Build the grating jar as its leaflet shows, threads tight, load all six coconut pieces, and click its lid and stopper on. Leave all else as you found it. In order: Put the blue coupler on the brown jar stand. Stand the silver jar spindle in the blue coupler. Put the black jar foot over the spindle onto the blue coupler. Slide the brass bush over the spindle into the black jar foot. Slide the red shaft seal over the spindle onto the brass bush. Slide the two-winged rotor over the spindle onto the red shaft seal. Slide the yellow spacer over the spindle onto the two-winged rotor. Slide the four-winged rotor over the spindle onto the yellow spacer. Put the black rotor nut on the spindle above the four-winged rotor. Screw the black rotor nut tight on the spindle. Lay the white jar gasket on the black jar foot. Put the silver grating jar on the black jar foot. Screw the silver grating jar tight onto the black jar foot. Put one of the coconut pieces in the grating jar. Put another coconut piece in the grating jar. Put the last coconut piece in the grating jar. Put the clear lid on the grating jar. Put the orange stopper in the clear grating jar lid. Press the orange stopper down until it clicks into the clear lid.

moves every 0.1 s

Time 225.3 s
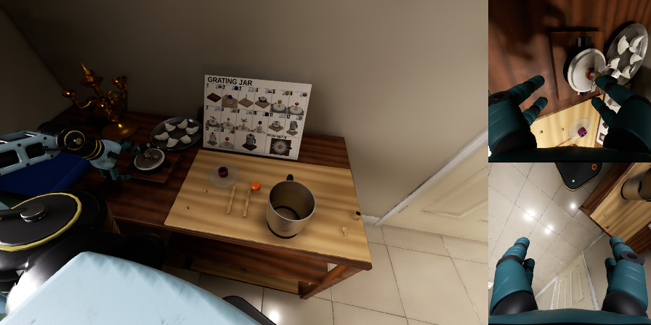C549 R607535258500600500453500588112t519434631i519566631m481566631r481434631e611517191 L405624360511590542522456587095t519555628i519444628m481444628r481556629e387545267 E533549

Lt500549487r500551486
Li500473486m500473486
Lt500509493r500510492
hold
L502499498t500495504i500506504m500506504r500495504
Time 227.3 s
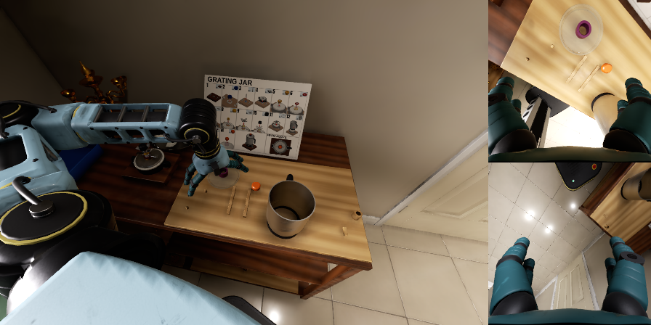C549 R607535258500600500453500588112t519434631i519566631m481566631r481434631e611517191 L486611335504599516592491538112t519583621i519418621m481418621r481582621e405555316 E533549

L582487475493527505500e586517560
L582489474493527504500e589512548
L582491473493527504500
L582493473493527503500
L579496474493526502500
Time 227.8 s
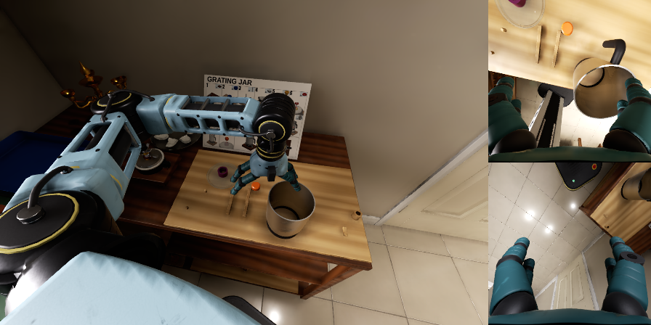C549 R607535258500600500453500588112t519434631i519566631m481566631r481434631e610516191 L519607325500600504600500502112t519583621i519418621m481418621r481582621e441561336 E533549

L564504479495521501500
L545511485496515500500
L525512491
hold
hold
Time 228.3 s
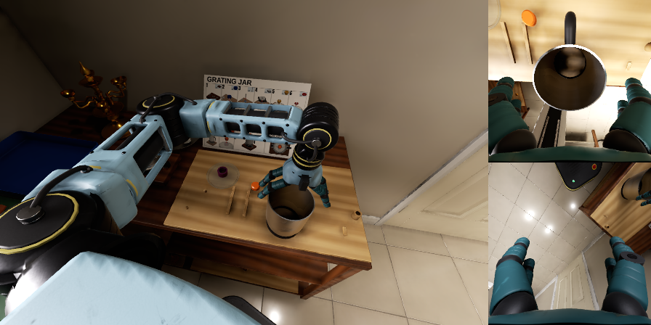C549 R607535258500600500453500588112t519434631i519566631m481566631r481434631e610517191 L534610320499600500599501485112t519583621i519418621m481418621r481582621e460563337 E533549

hold
hold
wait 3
L498500500
hold
L498500500
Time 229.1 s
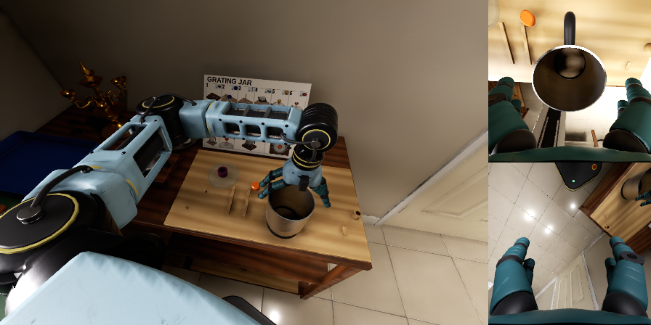C549 R607535258500600500452500588112t519434631i519566631m481566631r481434631e610517191 L534610320500600500599500485112t519583621i519418621m481418621r481582621e460563337 E533549

hold
hold
L498507500
L498515501
L498520501
L499521500
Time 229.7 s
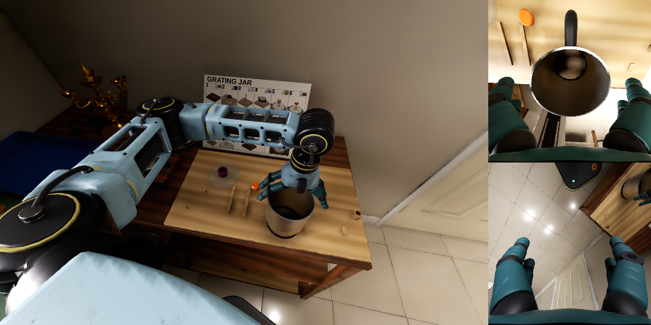C549 R607535258500600500452500588112t519434631i519566631m481566631r481434631e610517191 L534614321500600500599500485112t519583621i519418621m481418621r481582621e459565336 E533549

L499520499
L499520499
L499519499
L498518500
L498513500
